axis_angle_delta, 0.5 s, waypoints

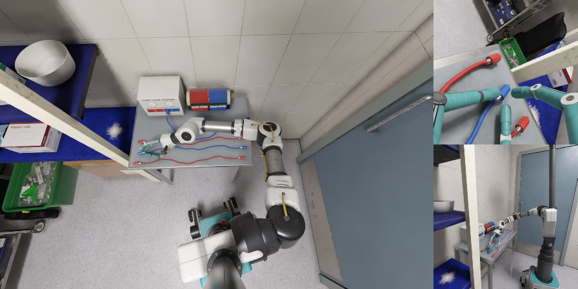R 555 253 31, 10 86 -50, 89 14 43, 17, tips 0 -15 199, 13 8 199, -13 7 199. Base. Camera 148 -21 945, 34 -10 -93, -28 -96 0

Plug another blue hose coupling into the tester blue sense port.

position: 0.2 1.5 -1.8; rotation: 0.00 -0.45 -0.89 0.2; gripper: 1.7; thumb: 0.0 0.0 0.0; index: -0.1 0.0 0.1; middle: 0.0 -0.1 0.0
base: 0.0 -0.1 0.0
